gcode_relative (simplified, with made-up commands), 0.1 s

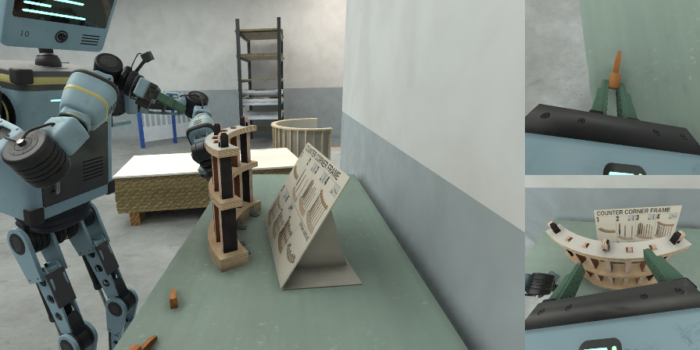R 476 19 397, 77 41 -49, 53 -84 13, 100. L 397 390 48, 4 58 -82, 100 -6 0, 15. Base. Camera 1023 -813 471, -33 90 -27, 94 34 -2

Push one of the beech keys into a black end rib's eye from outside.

T2 G91 G1 X0.1 Y-0.9 Z2.0 A0.0 B0.0 C0.0 S0.5
